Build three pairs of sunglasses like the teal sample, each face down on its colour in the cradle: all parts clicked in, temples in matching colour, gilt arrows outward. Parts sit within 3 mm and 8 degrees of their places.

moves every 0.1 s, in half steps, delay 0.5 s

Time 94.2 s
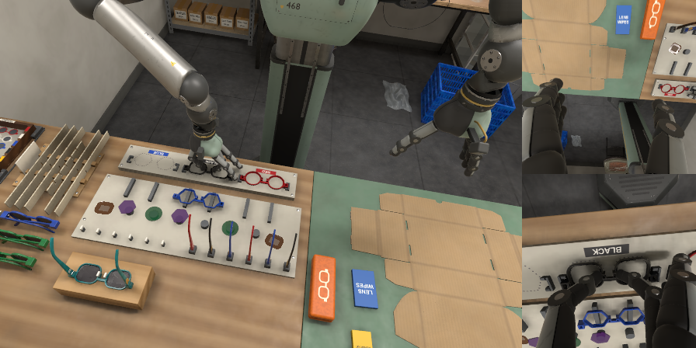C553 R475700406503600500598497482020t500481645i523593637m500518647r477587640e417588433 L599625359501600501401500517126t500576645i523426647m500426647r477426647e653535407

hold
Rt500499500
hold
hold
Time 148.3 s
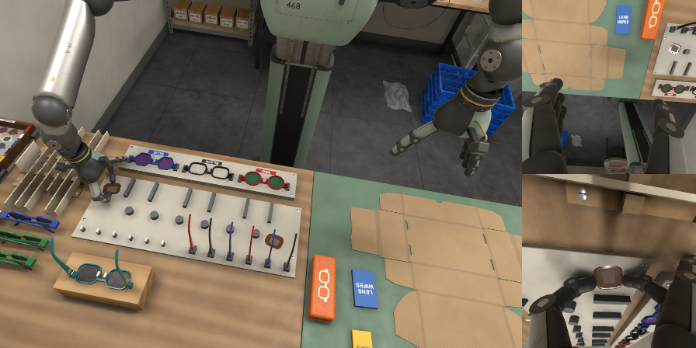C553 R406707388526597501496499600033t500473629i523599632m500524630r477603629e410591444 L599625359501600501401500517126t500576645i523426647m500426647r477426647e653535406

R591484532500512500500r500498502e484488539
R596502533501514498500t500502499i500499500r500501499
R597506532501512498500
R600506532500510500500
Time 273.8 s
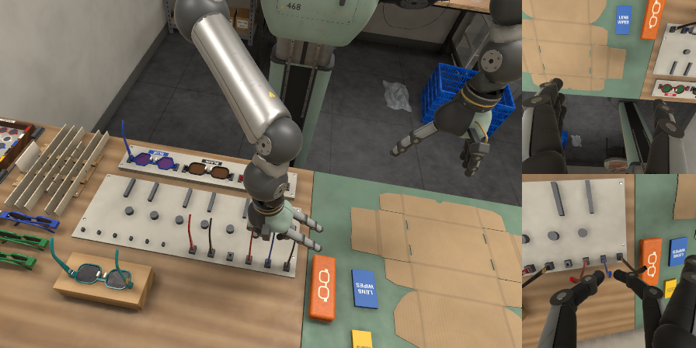C553 R520671335517598506597485481010t500486645i523602630m500513646r477603629e479577397 L600625358500600501401500517126t500576645i523426647m500426647r477426647e653535407

Rt500504498m500492497
Rt500514492i500496504m500477487r500497503
R497496503t500524486i500494505m500465475r500494505
R498480506t500526484i500494505m500463472r500493506
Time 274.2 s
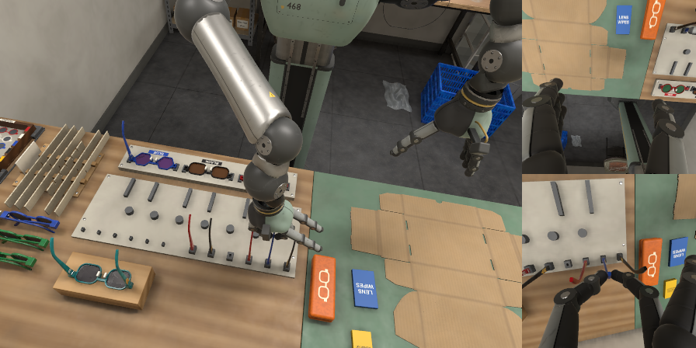C553 R520671335517598506597485481002t500490645i523602630m500509647r477603629e478577397 L600625359500600501401500517126t500576645i523426647m500426647r477426647e653535407

R499464513i500494505m500463473r500494505
R504464544i500494505r500494505
R512470577i500493505r500493505e432472514
R514480597e429482518
R513490604
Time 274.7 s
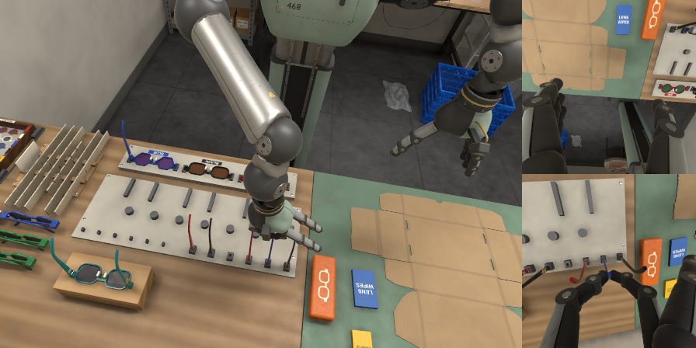C553 R520670335517598506597485481000t500492644i523597634m500507646r477598633e478576397 L600625358500600501401500517126t500576645i523426647m500426647r477426647e653535407

R500498603i500496502r500496502
R480500596i500496503r500496502
R442498569i500495503r500496502
R412498543r500495503
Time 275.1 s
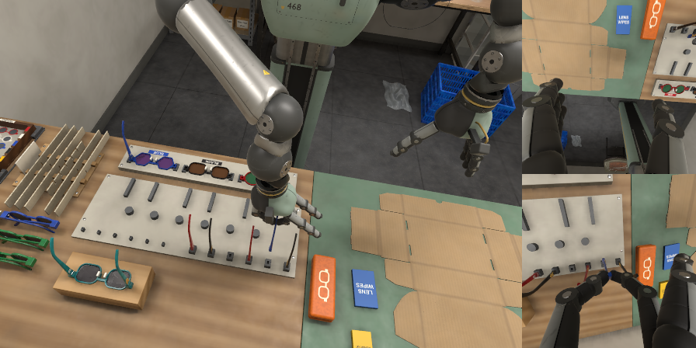C553 R522663349517598506597485481000t500492644i523590639m500507646r477591639e464570400 L600625359500600501401500517126t500576645i523426647m500426647r477426647e653535407

R396498528i500500499r500495503e425494546
R394498521i500500499e431490549
R394498518502500501500i500498501e439494548
R397500521i500495502e444498549
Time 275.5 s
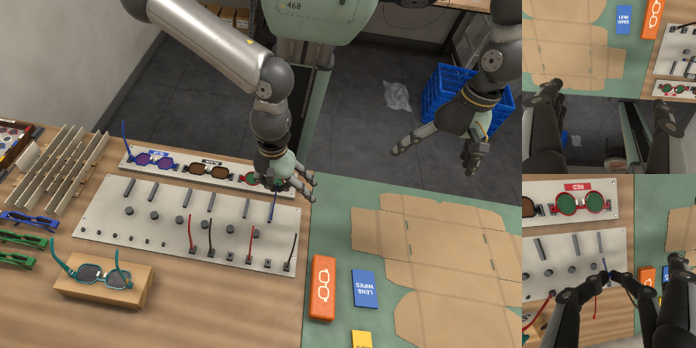C553 R520663367517598506597484481000t500492644i523587641m500507646r477586641e447571406 L600625359500600501401500517126t500576645i523426647m500426647r477426647e653535407

R397498521e445494553
R398498520
R395498520i500497501
R396498518
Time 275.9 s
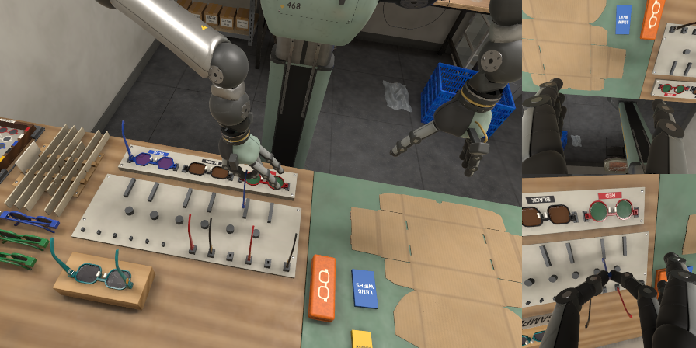C553 R494663373517598506597485481000t500492644i523584642m500507646r477581644e431570418 L599625359501600501401500517126t500576645i523426647m500426647r477426647e653535407

R395500520e469482547
R398500525e472482547
R412496543e467492559
R435500568
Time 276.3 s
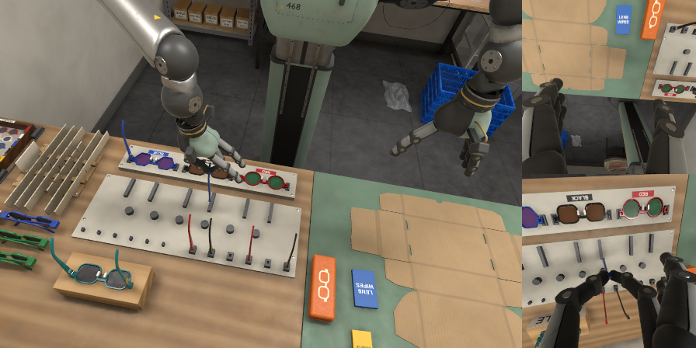C553 R474663376517598506597485481000t500492644i523579644m500507646r477581644e419570431 L599625359500600501401500517126t500576645i523426647m500426647r477426647e653535407

R470498588
R502498600
R516498594
R517500581
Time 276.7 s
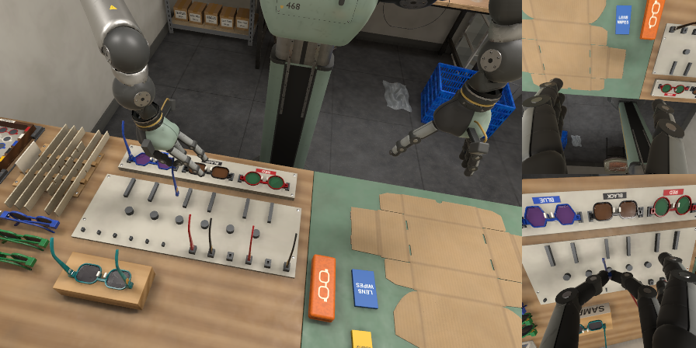C553 R451663381517598506597485481000t500492644i523577645m500507646r477581644e411567444 L599625358501600501401500517126t500576645i523426647m500426647r477426647e653535407

R512508556
R506516529
R504512514
hold
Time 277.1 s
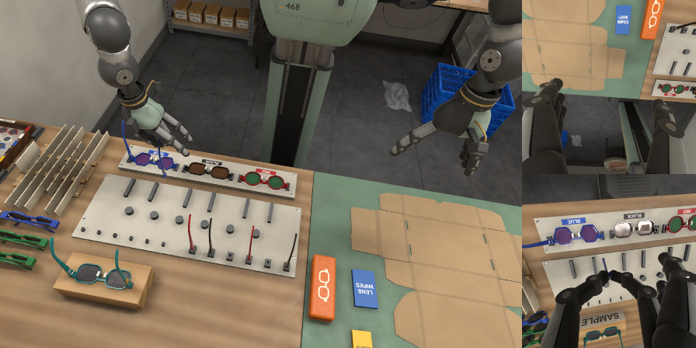C553 R446663400517598506597485481000t500492644i523577645m500507646r477581644e403571461 L599625359501600501401500517126t500576645i523426647m500426647r477426647e653535407

hold
hold
hold
hold
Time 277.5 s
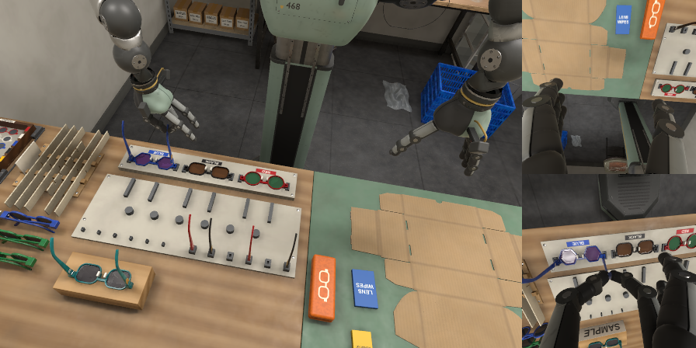C553 R448665411516598506597485481000t500492644i523577645m500507646r477581644e402573467 L599625359501600501401500517126t500576645i523426647m500426647r477426647e653535406

R503498500
R504498498
hold
Rm500462472
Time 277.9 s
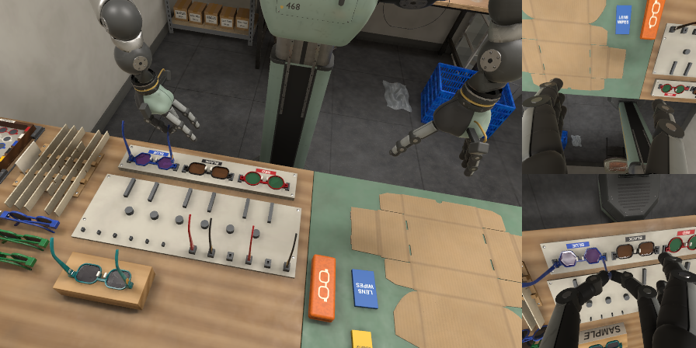C553 R449665411516598506597485481000t500492644i523577645m500507646r477581644e402573467 L599625359501600501401500517126t500576645i523426647m500426647r477426647e653535406

hold
hold
hold
hold
hold
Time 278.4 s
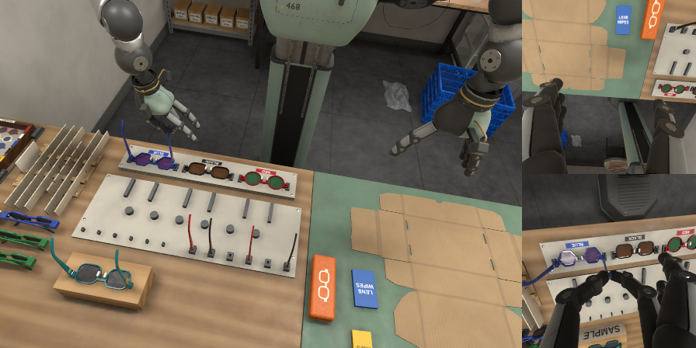C553 R449665410516598506597485481000t500492644i523577645m500507646r477581644e402573467 L599625359501600501401500517126t500576645i523426647m500426647r477426647e653535406

R500502503
R500506503498500499500
R499508504
R499508504500502500500
R500510503e500496494
R502510501e502496491
R502508501498500499500e500496497
Re500502500
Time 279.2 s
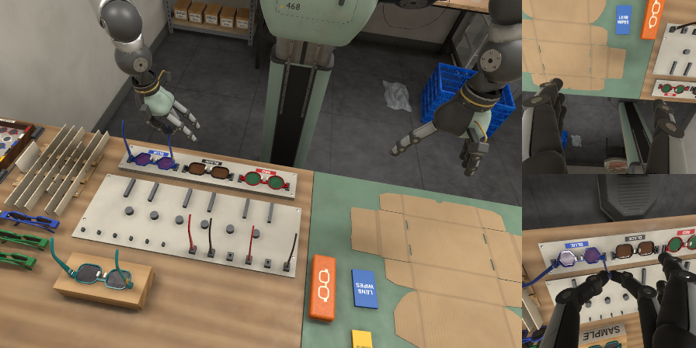C553 R449666411517598506597484481000t500492644i523577645m500507646r477581644e402574468 L599625359501600501401500517126t500576645i523426647m500426647r477426647e653535406

hold
hold
hold
R503504500
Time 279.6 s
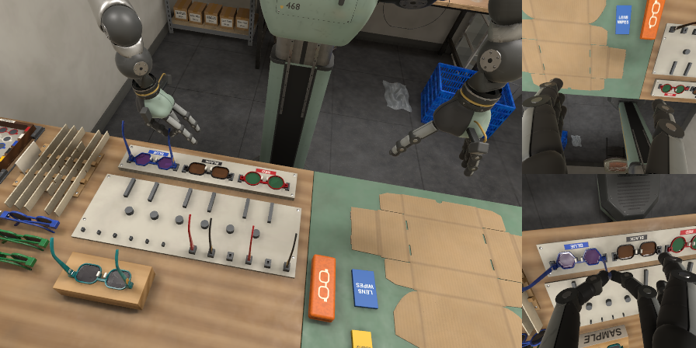C553 R449669411518598506597484480000t500492644i523577645m500507646r477581644e402573467 L599625358501600501401500517126t500576645i523426647m500426647r477426647e653535406

R503510500502500501500
R502514501
R500518503t500523486
R499516502
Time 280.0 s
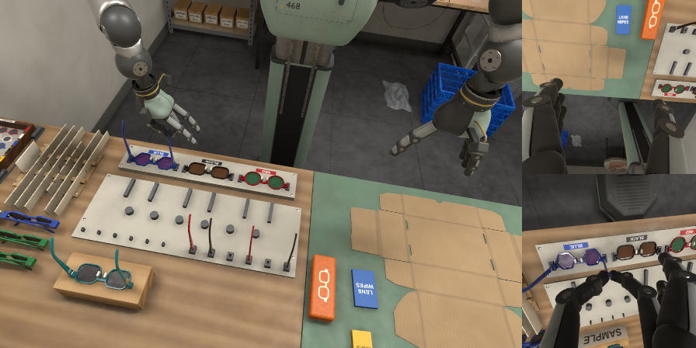C553 R449669411518598506597484480000t500492643i523577645m500507646r477581644e402574468 L599625359501600501401500517126t500576645i523426647m500426647r477426647e653535406

hold
R497514503
hold
R499512504t500517491m500469481
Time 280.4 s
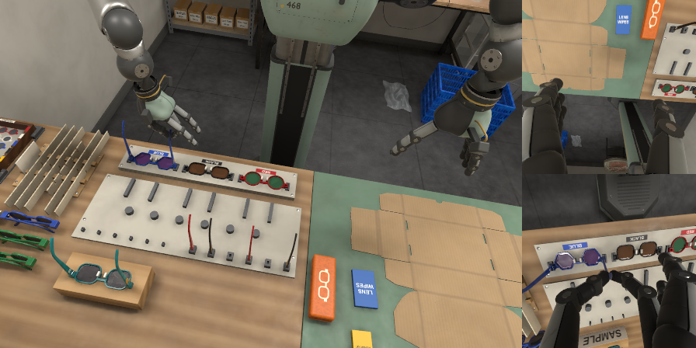C553 R449670411517598506597484480000t500493643i523577645m500507646r477581644e402574466 L600625359500600501401500517126t500576645i523426647m500426647r477426647e653535406

R499504504503502500500t500506497m500488495
R497496503t500499500m500499500
Rt500499500m500499500
R500498503t500499500m500500499
Rt500499500m500500499
Rt500497500i500502499m500502499r500501499
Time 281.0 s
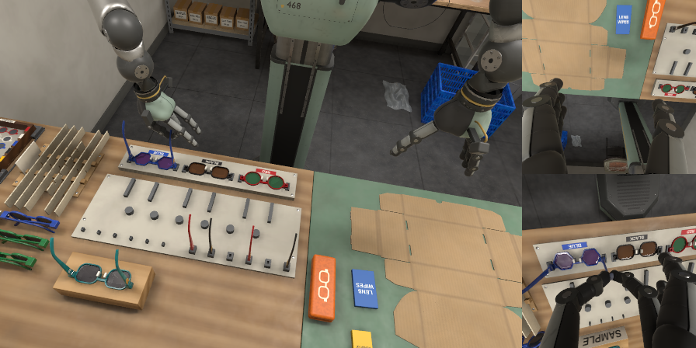C553 R449670410517598506597484480000t500494642i523577645m500508646r477581644e402574466 L600625359500600501401500517126t500576645i523426647m500426647r477426647e653535406

Rt500496500m500503500
Rt500496500m500503500
Ri500504498r500504498
R500498500t500498501i500511494r500511493
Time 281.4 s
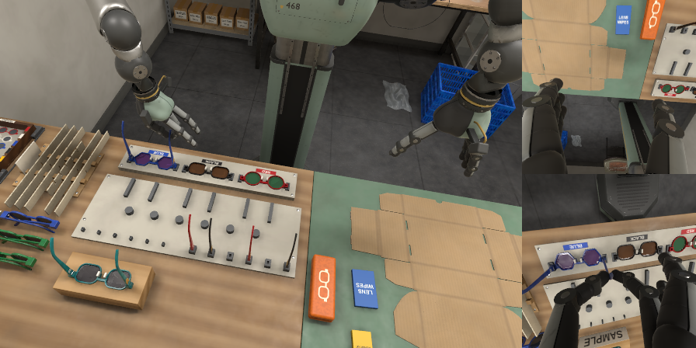C553 R449670410518598507597484479001t500491643i523577645m500511647r477581644e402574466 L599625359501600501401500517126t500576645i523426647m500426647r477426647e653535406

R499492489t500497502i500513492r500513492
R500482476t500497502i500516490m500501500r500513491
R504464471i500511493r500511492
R515452473t500498501r500508494
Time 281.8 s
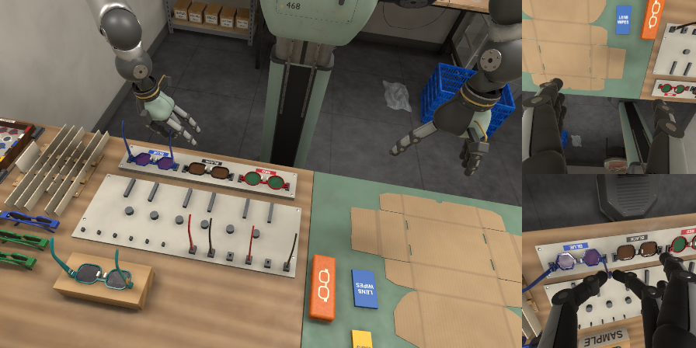C553 R449670410518598507597484479008t500488643i523579644m500513646r477582643e402574466 L599625359501600501401500517126t500576645i523426647m500426647r477426647e653535406

R541464459i500506496
R566486443i500505496r500502498e533474414
R576496434r500501499
R579496431499500502500
